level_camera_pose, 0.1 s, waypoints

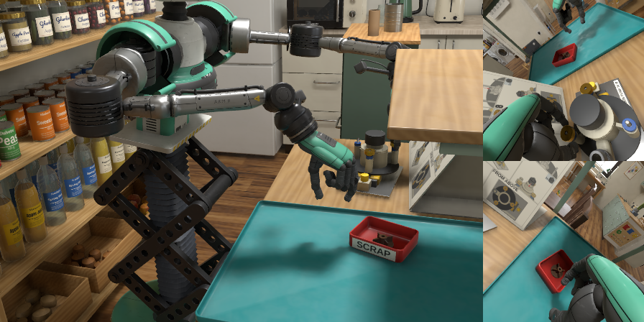R 160 454 879, 0 100 -1, 96 -1 -30, 24, tips 15 19 125, 15 75 125, 6 43 74, -10 40 66, -21 39 59. L 366 464 1167, 0 100 1, 10 -1 100, 15, tips 19 -26 124, 18 -68 126, 7 -44 67, -10 -40 59, -22 -41 53. Base. Camera 558, -2 39 92, 100 5 0
R540614470500600499596499470024t500500500i500500500m500500500r500500500l500500500 L592616542500600501510499600015t500500500i500500500m500500500r500500500l500500500 B500500500

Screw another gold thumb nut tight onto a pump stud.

R540614470500600499595499470024r500501500l501500499 L591616542500600500508500600016t498501501i499500500m499500505r500501504l500501502
